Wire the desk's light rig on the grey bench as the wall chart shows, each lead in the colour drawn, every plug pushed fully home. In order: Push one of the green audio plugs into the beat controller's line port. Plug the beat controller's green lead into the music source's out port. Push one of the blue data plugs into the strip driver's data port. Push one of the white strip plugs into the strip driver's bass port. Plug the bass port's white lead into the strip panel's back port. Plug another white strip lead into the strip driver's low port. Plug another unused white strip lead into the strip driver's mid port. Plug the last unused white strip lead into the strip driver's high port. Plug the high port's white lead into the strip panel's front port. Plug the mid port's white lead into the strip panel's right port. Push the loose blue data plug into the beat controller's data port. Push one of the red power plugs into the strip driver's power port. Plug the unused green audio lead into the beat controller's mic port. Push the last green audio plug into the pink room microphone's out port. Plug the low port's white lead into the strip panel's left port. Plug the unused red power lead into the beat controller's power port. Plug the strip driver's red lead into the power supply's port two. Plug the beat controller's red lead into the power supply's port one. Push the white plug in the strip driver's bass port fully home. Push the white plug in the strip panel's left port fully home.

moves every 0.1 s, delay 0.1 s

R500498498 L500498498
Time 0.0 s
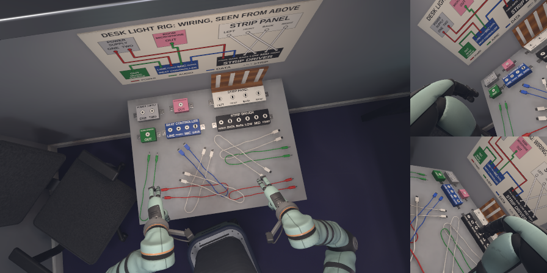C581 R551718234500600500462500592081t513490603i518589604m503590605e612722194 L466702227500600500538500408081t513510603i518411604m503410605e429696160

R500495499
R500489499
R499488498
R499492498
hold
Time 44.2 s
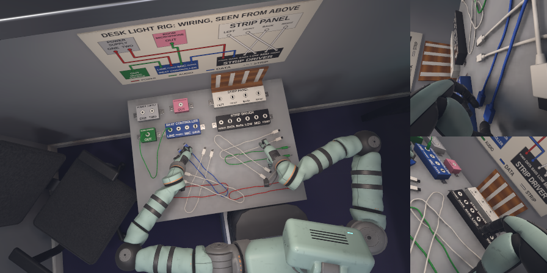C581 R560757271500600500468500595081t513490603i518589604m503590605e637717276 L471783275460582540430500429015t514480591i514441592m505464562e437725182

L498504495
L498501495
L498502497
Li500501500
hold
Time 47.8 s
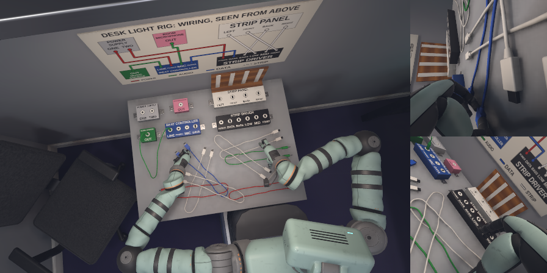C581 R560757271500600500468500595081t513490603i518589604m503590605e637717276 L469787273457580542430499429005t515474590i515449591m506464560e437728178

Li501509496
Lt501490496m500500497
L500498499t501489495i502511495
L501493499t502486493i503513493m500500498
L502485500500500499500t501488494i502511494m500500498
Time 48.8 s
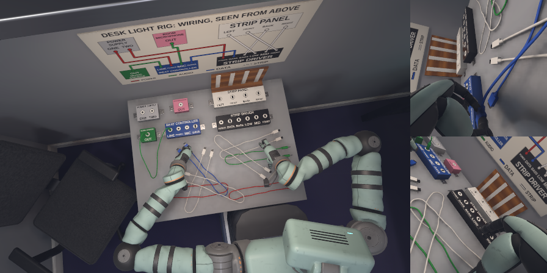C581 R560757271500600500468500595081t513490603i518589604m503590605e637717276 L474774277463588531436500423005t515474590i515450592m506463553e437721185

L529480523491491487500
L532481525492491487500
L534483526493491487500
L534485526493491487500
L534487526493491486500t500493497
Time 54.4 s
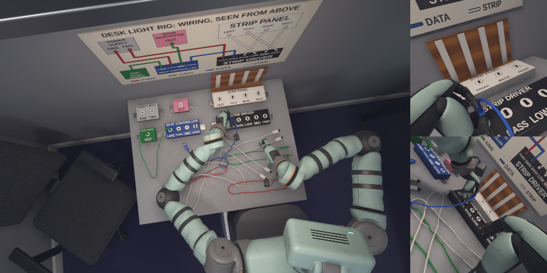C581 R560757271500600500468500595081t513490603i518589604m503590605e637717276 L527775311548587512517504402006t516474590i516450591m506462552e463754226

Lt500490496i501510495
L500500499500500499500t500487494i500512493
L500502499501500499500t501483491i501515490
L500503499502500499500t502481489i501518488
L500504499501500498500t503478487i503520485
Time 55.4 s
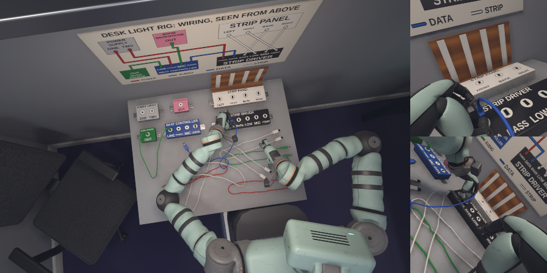C581 R560757271500600500468500595081t513490603i518589604m503590605e637717276 L526776311552584515517507402005t516474590i516450591m506462552e462756224

L501507500499500500500
L501508500
L502508499
L502509499
L502510500
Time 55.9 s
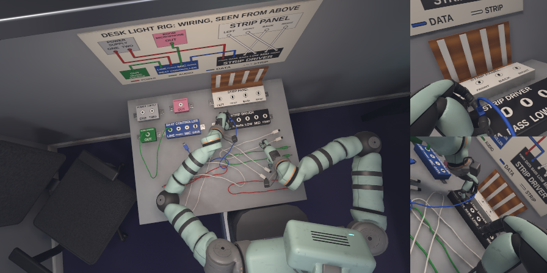C581 R560757270500600500468500595081t513490603i518589604m503590605e637717276 L526776311552584515517507402005t516474590i515450591m506462552e462757224

L501507499
L502508499
L502509499
hold
hold
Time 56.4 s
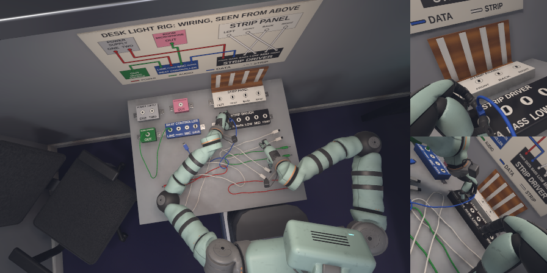C581 R560757270500600500468500595081t513490603i518589604m503590605e637717276 L526777311552584515517507402005t517473590i515449591m506462552e463757224

hold
Le497494502
Le491482505
Le490477506
Le493481505
hold
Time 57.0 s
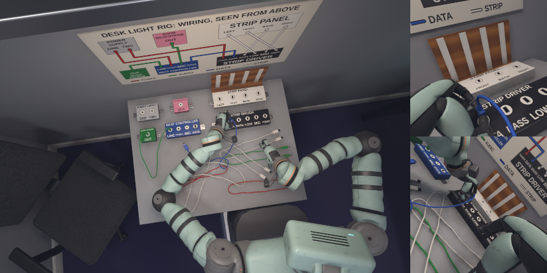C581 R560757270500600500468500595081t513490603i518589604m503590605e637717276 L526777311552584515517507402005t517473590i515449591m506462552e459749226

hold
R507491501500496500500 L501504499t501477486i505523484
R515481502500492500500 L501499499t500489495i502511495
R525471503500491500500 Lt500501500i500501500
R532463504500490500500 L501497498i500499500
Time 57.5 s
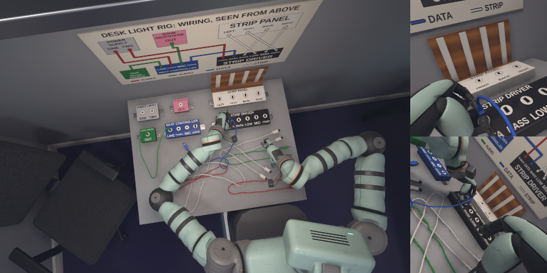C581 R563753271500600500462500593081t513490603i518589604m503590605e642716275 L526777311552584514517506402005t517473590i515449592m506462552e458746226

R536460504500490500500e545492485 L498487496497500499500t500502500i500498500
R537461503499490500500 L495477492493501499500t500503500i500497500
R538462504500490500500 L500470480495504499500t499505500i499496499
R539462504500490500500 L509468468498508499500i499495499m500501504
R541465505500489499500e538497474 L519475462500512498500t498502500m500502506
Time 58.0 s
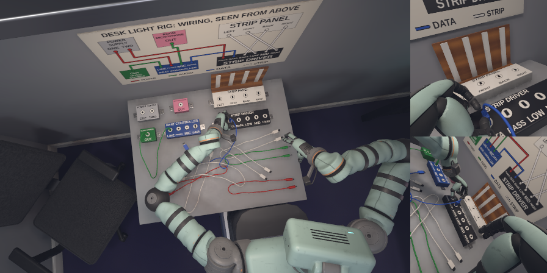C581 R582733274499600500445499584081t513490603i518589604m503590605e666710266 L525769307553584508515500401011t517477590i515446592m506462552e454739226

R540470505499489499500e534503475 L527486460500515498500i500498500m500501506
R531487504499491499500 L531495459499516498500m500500505
R519501503500494500500 L533500460499516498500m500499504
R509504502500497500500 L534505461499516498500
R503501500 L534508461499516498500m500500502
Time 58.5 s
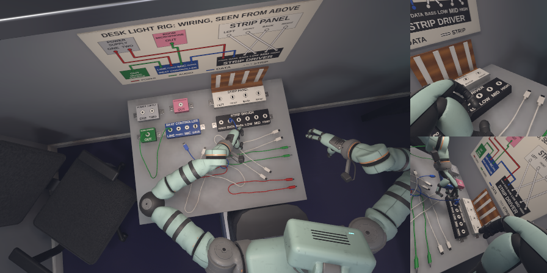C581 R600722276499600500431499573081t513490603i518589604m503590605e682711254 L540762285556583494489500401014t515479590i514442591m506464560e451737223

L534513462499516498500
L533517464499517498500
L532522466499517498500
L529526470499515498500
L519525480499510498500
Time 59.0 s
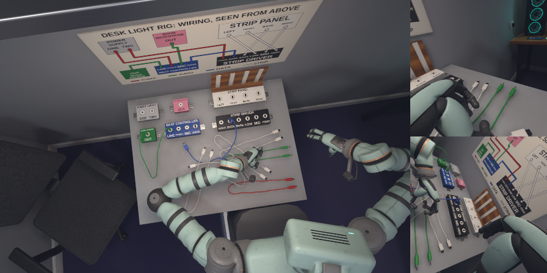C581 R601723277500600500431500572081t513490603i518589604m503590605e683712253 L558771265553581476460499409014t515479590i515442591m506464562e457746226

L509521490500506499500
L504512496
L501503498
hold
hold
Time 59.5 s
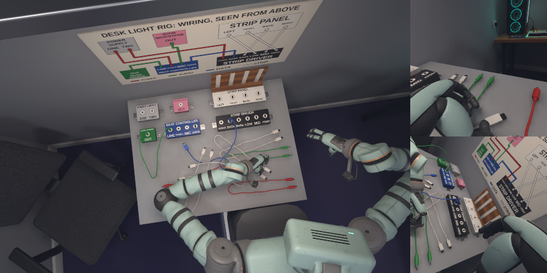C581 R601723277500600500431500572081t513490603i518589604m503590605e683712253 L564780259552580470450499413014t515479590i515442591m506464562e461753225

hold
hold
R499499499 L499499499
hold
L499499499
R499498498
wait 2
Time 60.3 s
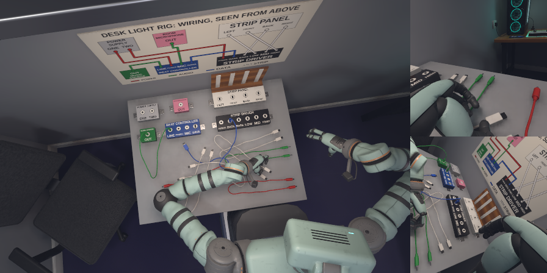C581 R600723276500600500431500572081t513490603i518589604m503590605e683712253 L563781259552580470450499413014t515479590i515442591m506464562e460753224

R500499499 L504504498500502500500
L509509497500504499500
L509511496500504499500
L506510496500503500500
L504506499500502500500
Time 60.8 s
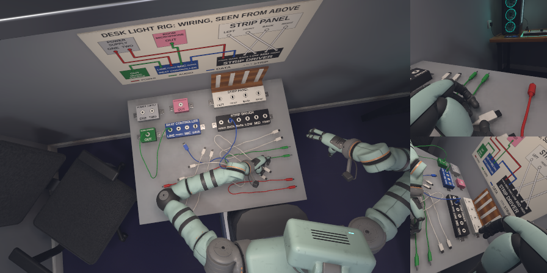C581 R600723277500600500431500572081t513490603i518589604m503590605e683712253 L566785258551580467446500416014t515479590i515442591m506464562e463756225

L503503503
L503503503
L502503502t498500500
L501503501t497499500
Lt495499500
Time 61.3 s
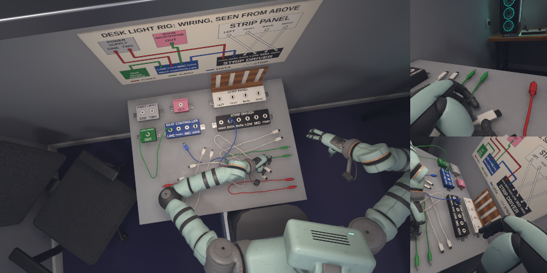C581 R600723276500600500431500572081t513490603i518589604m503590605e683712253 L568786259550580466445499417014t517480590i515442591m506464562e464757226

hold
Lt494499500
Lt493499500
L501501500502500499500
L501500501503500499500t493498500
L501501501t493498499
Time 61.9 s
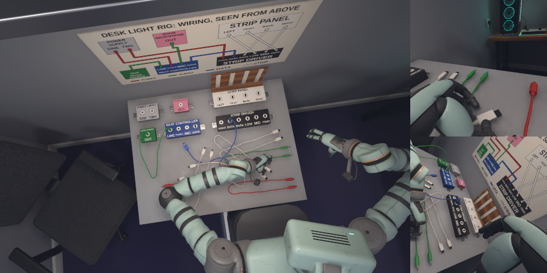C581 R600723276499600500431500572081t513490603i518589604m503590605e683712253 L568786259550580466445499417014t516480591i515442591m506464562e465757227

L501503500
Lt494500500
Lt497501500
L499500499501500499500t498502501
Lt499503501
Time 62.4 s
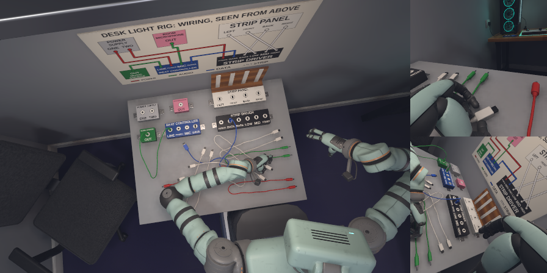C581 R600723276499600500431500572081t513490603i518589604m503590605e683712253 L569787260550580467445500417011t512477590i515442591m506464562e465757227

hold
Lt500503502
Lt501500501i500502500
Lt502497501i500505500
hold
Li500505500
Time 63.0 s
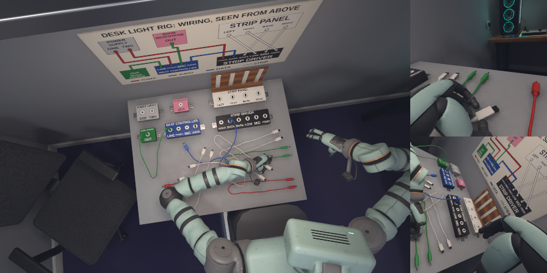C581 R600723276500600500431500572081t513490603i518589604m503590605e683712253 L568787260551580468445501417010t514476590i514444591m506464562e465758226

Lt500498500i500505500
Lt500498500i501505500
Lt500498500i501505500
Lt500500499i500501499
Lt500496498i501504497m500500498
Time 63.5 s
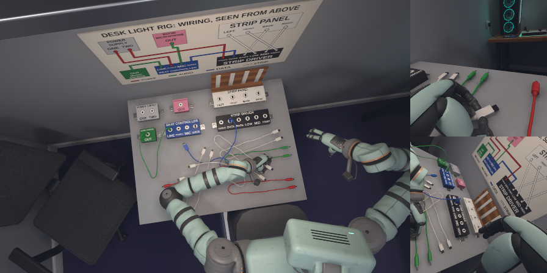C581 R600723276500600500431500572081t513490603i518589604m503590605e683712253 L568787260551580468445501417005t515474590i515450592m506464562e465758226

Lt500493496i501507495m500500497
Lt500495499i501505498
Lt500497499m500500497
Lm500500497
hold
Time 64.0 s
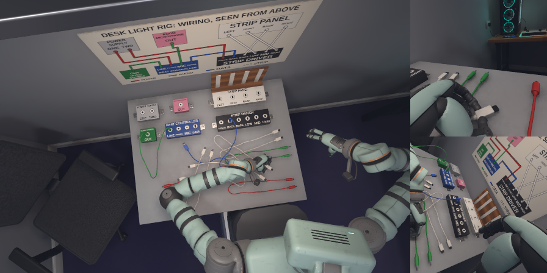C581 R600723276499600500431500572081t513490603i518589604m503590605e683712253 L569787260551580468445501417004t515473590i515451591m506464559e465758226

Lm500500497
L500498499t500495499
L500492499t501494498i501506497m500500497
L499484501500500502500
L496474505503497506500t501493498i501507497m500499498
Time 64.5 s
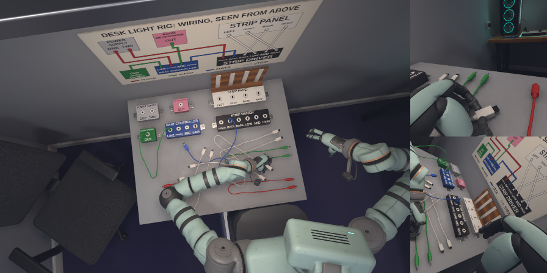C581 R600723276500600500431500572081t513490603i518589604m503590605e683712253 L568785260550580468445501417004t515474590i516451591m506463554e465757227

L494468509506494511500
L490469514507493514500t500492497i501508496
L486472520508492515500t501491496i502509495
L483476526508492515500t501492497i502508496
L482479529507493515500i501508496
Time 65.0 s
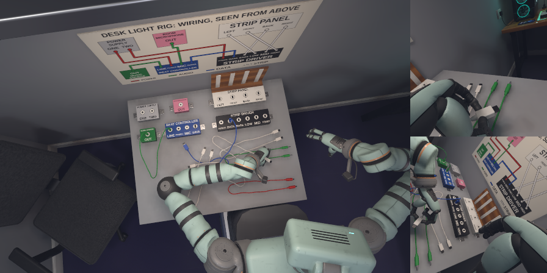C581 R601723276500600500431500572081t513490603i518589604m503590605e683712253 L562770269533593483455500410004t515473590i516451592m506462553e465743236

L480482531507493515500t501491496i501509495
L479483533507492516500t501490495i501510494
L479485534506492516500t501488494i501512493
L479487534506492516500t502487494i501513492
L479488533505492516500t502486493i500514491
